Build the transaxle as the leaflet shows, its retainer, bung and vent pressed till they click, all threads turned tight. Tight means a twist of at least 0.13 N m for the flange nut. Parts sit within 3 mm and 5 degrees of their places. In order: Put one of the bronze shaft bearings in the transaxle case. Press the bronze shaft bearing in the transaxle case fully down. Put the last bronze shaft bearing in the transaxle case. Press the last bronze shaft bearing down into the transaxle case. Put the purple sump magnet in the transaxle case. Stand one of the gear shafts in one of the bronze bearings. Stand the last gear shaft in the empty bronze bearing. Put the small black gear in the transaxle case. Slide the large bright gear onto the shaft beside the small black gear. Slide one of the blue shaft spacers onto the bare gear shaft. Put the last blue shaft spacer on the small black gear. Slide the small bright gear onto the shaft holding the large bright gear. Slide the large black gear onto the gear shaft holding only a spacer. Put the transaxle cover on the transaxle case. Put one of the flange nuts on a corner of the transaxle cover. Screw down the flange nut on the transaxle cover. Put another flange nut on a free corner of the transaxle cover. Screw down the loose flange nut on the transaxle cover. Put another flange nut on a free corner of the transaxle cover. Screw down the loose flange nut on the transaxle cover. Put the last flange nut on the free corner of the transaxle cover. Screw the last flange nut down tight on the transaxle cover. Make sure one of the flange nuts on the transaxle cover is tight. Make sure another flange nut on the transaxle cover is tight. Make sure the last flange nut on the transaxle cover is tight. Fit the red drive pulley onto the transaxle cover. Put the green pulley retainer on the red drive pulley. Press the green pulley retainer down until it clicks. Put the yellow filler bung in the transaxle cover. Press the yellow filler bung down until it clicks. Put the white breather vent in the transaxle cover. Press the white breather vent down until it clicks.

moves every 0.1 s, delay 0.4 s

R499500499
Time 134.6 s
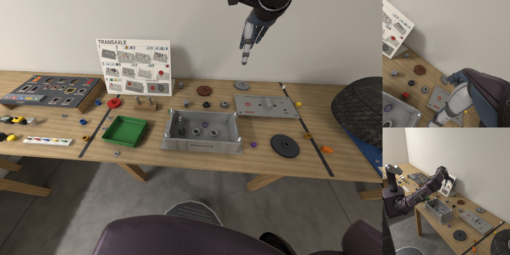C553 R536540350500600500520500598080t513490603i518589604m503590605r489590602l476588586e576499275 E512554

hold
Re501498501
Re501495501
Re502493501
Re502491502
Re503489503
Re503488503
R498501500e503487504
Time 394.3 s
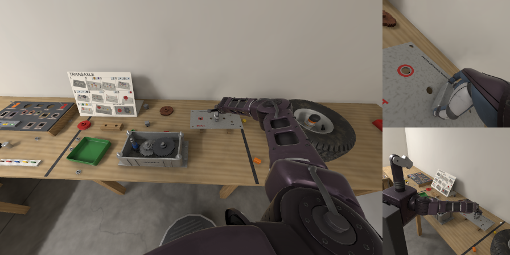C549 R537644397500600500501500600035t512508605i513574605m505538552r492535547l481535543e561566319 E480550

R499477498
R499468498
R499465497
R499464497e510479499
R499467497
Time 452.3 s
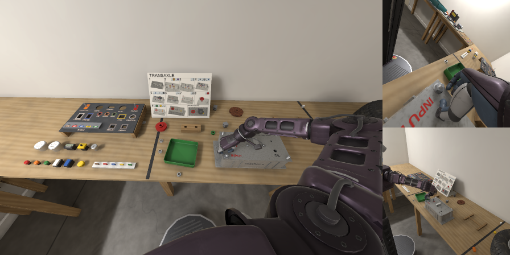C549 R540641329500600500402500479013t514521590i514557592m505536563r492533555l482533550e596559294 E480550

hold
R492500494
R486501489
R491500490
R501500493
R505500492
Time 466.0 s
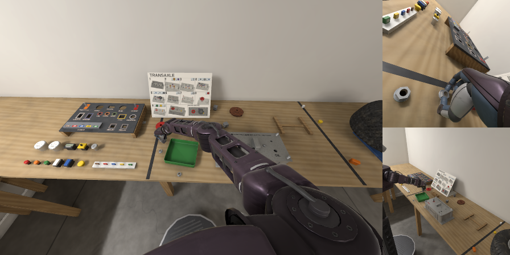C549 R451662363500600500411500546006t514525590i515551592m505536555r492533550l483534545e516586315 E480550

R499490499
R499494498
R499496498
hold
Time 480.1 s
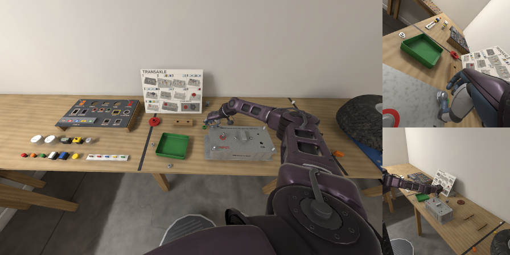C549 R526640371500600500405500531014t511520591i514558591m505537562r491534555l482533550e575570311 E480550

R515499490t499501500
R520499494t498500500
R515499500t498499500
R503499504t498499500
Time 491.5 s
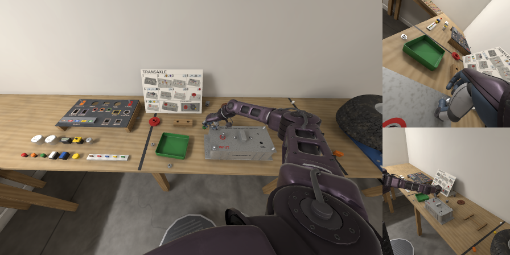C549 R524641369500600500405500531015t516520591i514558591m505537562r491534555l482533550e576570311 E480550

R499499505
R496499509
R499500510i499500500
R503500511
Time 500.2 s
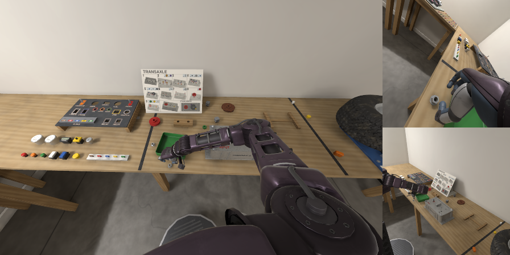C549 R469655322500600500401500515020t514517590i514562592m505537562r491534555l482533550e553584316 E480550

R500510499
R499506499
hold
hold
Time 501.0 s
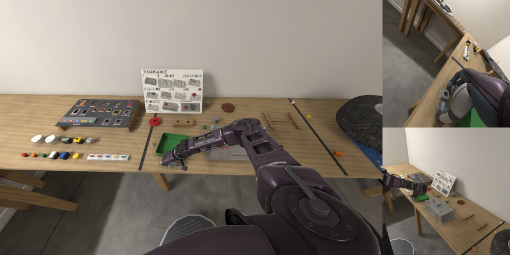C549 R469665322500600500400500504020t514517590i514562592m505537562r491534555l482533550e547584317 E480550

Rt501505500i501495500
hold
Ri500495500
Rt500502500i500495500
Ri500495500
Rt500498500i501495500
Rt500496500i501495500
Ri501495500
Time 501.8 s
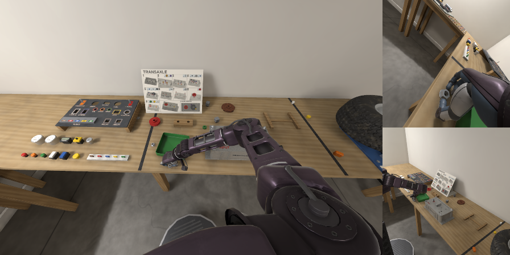C549 R469665322500600500400500504013t514521591i515557592m505537562r491534555l482533550e547584317 E480550

Ri500495500
Ri500495500
Ri501495500
Rt499501500i500498500
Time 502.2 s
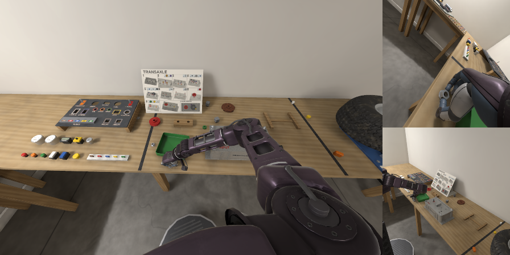C549 R469665322500600500400500504011t514520591i515552592m505537562r491534555l482533550e547584317 E480550

Rt500504499i500498498m500500499r500500499l500500499
Rt500506498i500497497m500500497r500500497l500500498
hold
Rt500504499i501494497m500500497l501500498
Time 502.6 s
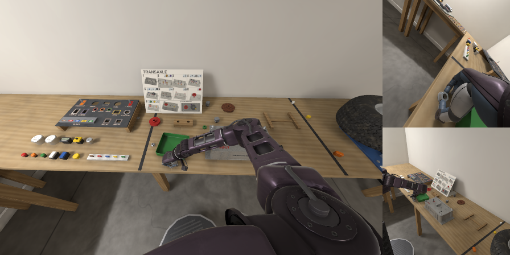C549 R469665322500600500400500504011t514518591i516546592m505537562r491534555l482533550e547584317 E480550

Ri501494497m500500497r500500498l501500498
Rt500502499r500500498
hold
R499493499m500500497r500500498l500500498
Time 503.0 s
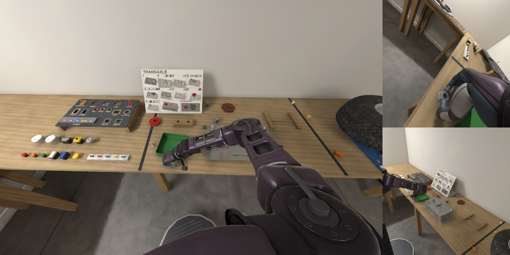C549 R469665322500600500400500504008t514521590i515547592m506537560r492534553l482533549e547584317 E480550

R499481499
R506469502500502500500
R517460506500506500500
R530462509500510500500
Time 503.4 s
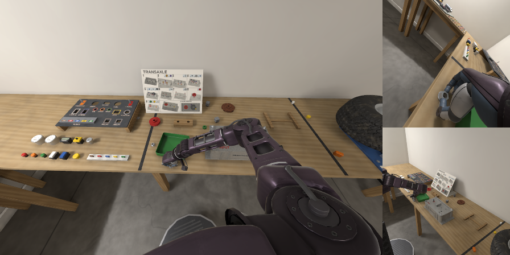C549 R469665322500600500400500504007t514522591i515547592m506537557r492534551l483533546e547584317 E480550

R542470513500514500500
R548478515499516500500r500501499l500501499
R550481516499516500500
R550482517500517500500e541479481
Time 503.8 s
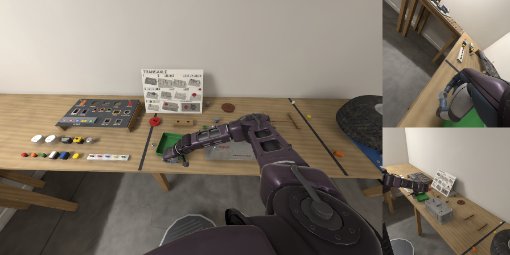C549 R472653323500600500400500508007t514522591i515547592m506537554r492534550l482533545e554579318 E480550

R551482517500517499500e539479478
R551481517500517499500e536479476
R551482517500517500500
R550483517500517500500
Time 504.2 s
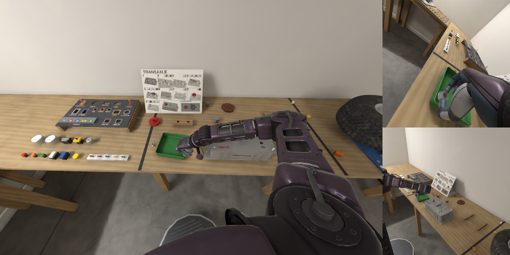C549 R491642330499600500404499529007t514522591i515547592m506537554r492534549l482534544e573572312 E480550

R551483517500517500500
R551483518500517499500
R550483518500517499500
R551487518500517500500
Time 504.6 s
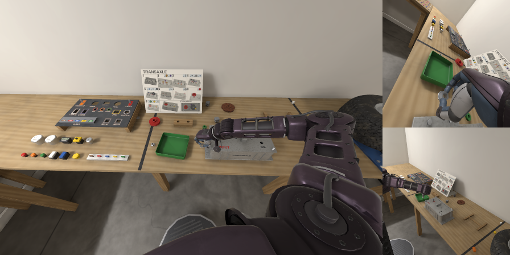C549 R513634338500600500415499552007t514522591i515547592m506537554r492535549l482534544e589563302 E480550

R553494518500518500500
R553499518500518499500
R553501518500518499500
R553502518500518500500
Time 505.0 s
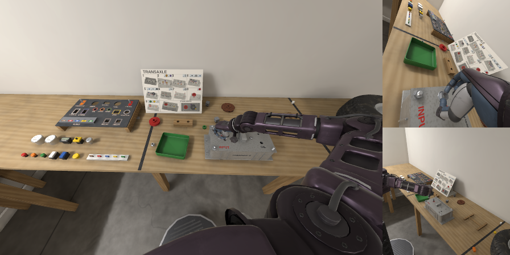C549 R535627346500600500431500572007t514522591i515547592m506537554r492535549l482534544e599556291 E480550

R554502519500518500500
R554502519500518499500
R553502518500518499500
R550502517500518499500
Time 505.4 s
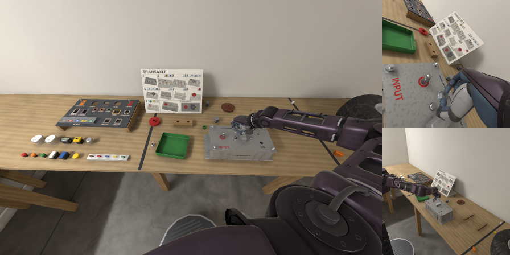C549 R558626354500600500452500588007t514522591i515547592m506537554r492535549l482534544e603553284 E480550

R547502517500516499500
R542502515501514499500
R533503512501512499500
R523505508500508500500
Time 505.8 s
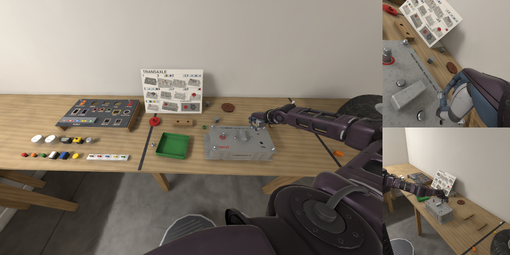C549 R581627362499600499477500597007t514522591i515547592m506537554r492535549l482534544e603553282 E480550

R512507504500504500500
R504508501500502499500
R500506499
R498503499
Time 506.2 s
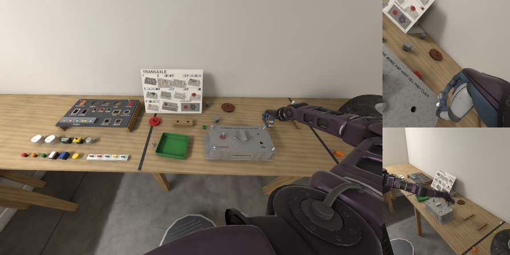C549 R600628368500600500498500600007t514522591i515547592m506537554r492535549l482534544e602554285 E480550

hold
hold
hold
hold
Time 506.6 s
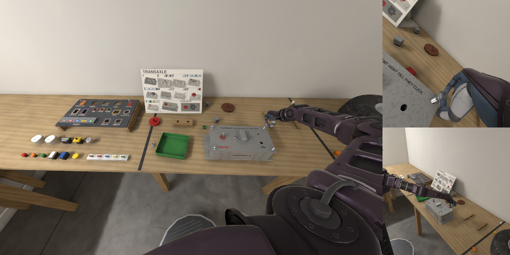C549 R603631370500600499502501600007t514522591i515547592m506537554r492535549l482534544e601556287 E480550

hold
R497498499
hold
hold
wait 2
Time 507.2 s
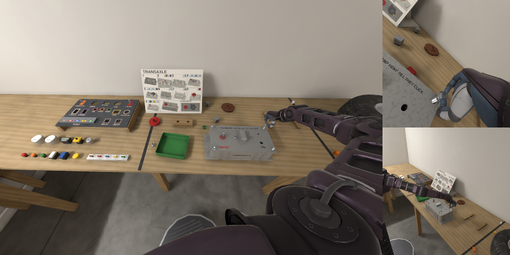C549 R603632370500600499502501600007t514522591i515547592m506537554r492535549l482534544e600556288 E480550

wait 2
R499505499
R499510499
R498510499
R499507499
R499505499
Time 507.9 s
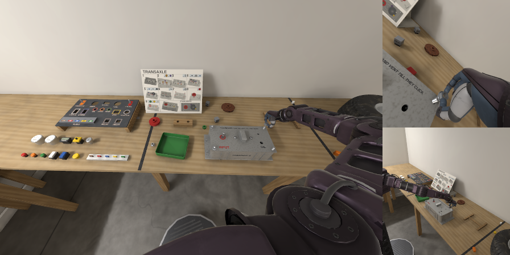C549 R603632370500600500502500600007t514522591i515547592m506537554r492535549l482534544e601556288 E480550

R498504499e498500503
Re498498503
Rt498502499r500501499l500501500
hold
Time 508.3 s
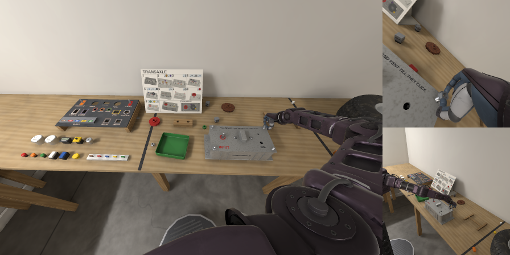C549 R603636370500600499502501600007t514522591i515547592m506537554r492535549l482534544e599558289 E480550

hold
R499503499
R499507499500501500500
R498506498500508500500
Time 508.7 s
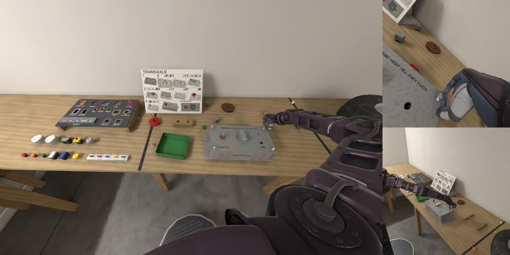C549 R603637370500600499502501600007t514522591i515547592m506537554r492535548l482535544e599558290 E480550

R499502498500515500500
R499500498500518500500
R499500498500519500500
R499500498500519500500
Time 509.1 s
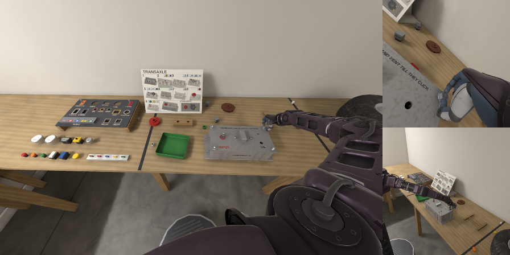C549 R603639370500600500504500600007t513522591i515547592m506537554r492535548l482535544e598558291 E480550

R499500498500520500500
R499500498500520500500
R499500498500518499500
R499500499500511499500t501502499
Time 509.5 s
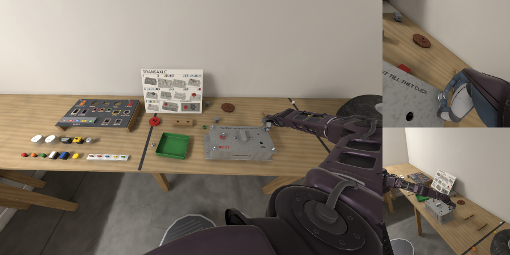C549 R603639370500600500529500596008t513522591i515548592m506537554r492535548l482535544e598558291 E480550

hold
hold
Rt501501499i501495498
Rt500500499i500498499
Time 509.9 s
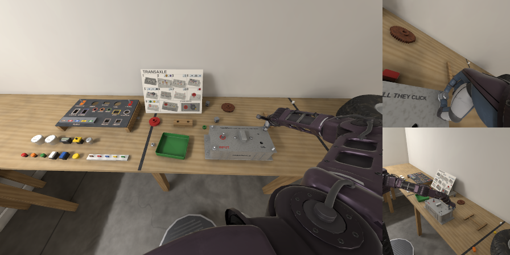C549 R604639369500600500554500584008t513522591i515548592m506537554r492535548l482535544e598558292 E480550

Rt500499500i500501500
Rt499497500i500503500
Rt499495500i499506500
Rt500494500i499512500m500500504r500499503l500500501
Rt501499500i499509499m500500505l500498504
Rt501504500i499504499m500500505l500499503
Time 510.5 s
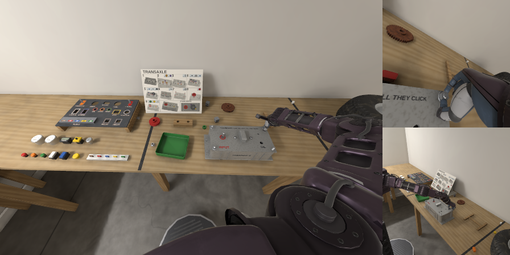C549 R604639369500600500555500584008t513521591i515548592m506537554r492535548l482535544e597559292 E480550

Rt501505500m500500504r500498503
Ri500499500m500500503r500498503l500500501
Rl500500501
Rr500501503l501499503
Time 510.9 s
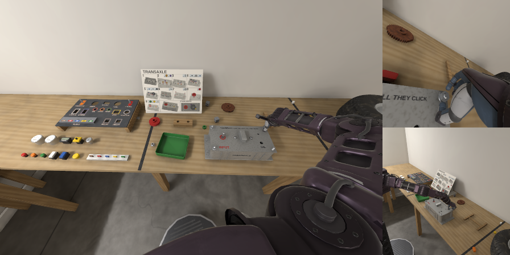C549 R604639369500600500555500584019t513516591i514558592m506537557r492535550l482534545e597559292 E480550

hold
Rt501501499
hold
hold
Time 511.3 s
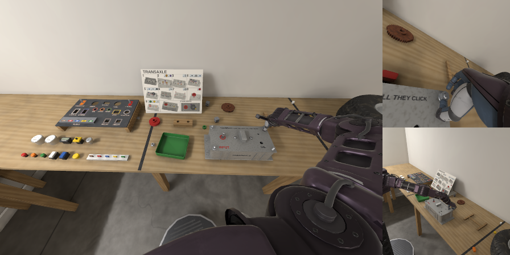C549 R604639369500600500555500584014t514520591i514558592m506537562r492533554l482533548e597559292 E480550

R500500499
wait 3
R489500501
R481500501t499501500
R484499495
R494498488
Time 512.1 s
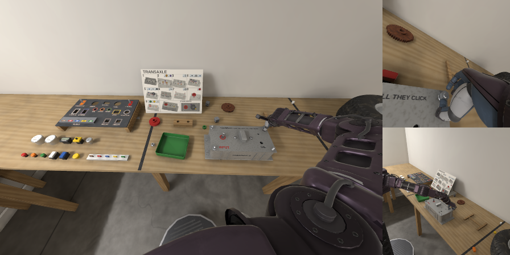C549 R604639369500600500555500584014t515521590i514558592m506537562r492534556l482533550e597559292 E480550

R502499490
R506499497
R509500498
R511500496
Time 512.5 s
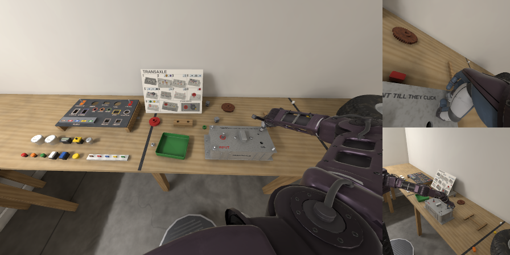C549 R599639368500600500555500584013t514521590i514558592m506537562r492534556l482533550e597559292 E480550

R511500493
R508500490t500499500
R504500489i499498500
R501500491
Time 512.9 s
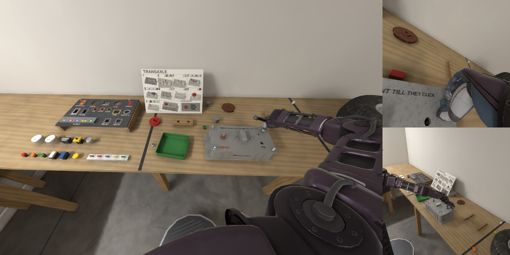C549 R601639367500600500554500584013t514521590i515559592m506537562r492534556l482533550e599558291 E480550

R505500498i500497500
R511501507
R510501515
R504501518i500501500
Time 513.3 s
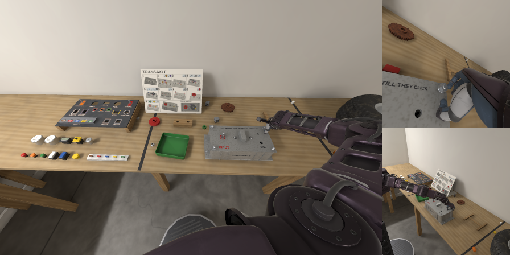C549 R603639364500600500555500584014t514521590i514559592m506537562r492534556l482533550e599557289 E480550

R498499511
R493499502t501501500
R489499500
R488499501t504501500
